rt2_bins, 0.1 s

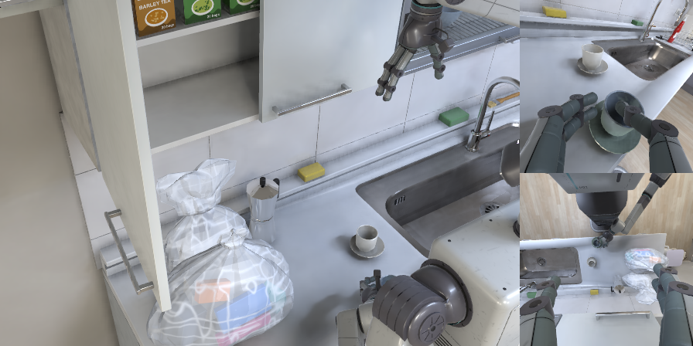R 340 15 777, 0 0 -100, 0 100 0, 126, tips 0 -75 146, 12 74 147, -12 74 147. L 363 -41 85, 62 -63 -47, -64 -75 16, 25, tips 0 22 145, 12 -20 147, -12 -20 147. Camera -436 845 1440, 66 -40 -64, -51 -86 1

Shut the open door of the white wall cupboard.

0 127 128 128 128 128 128 0 128 128 128 128 128 128 128 128 128 124 132 134 128 128 128 205 128 128 128 128 128 128 128 128 128
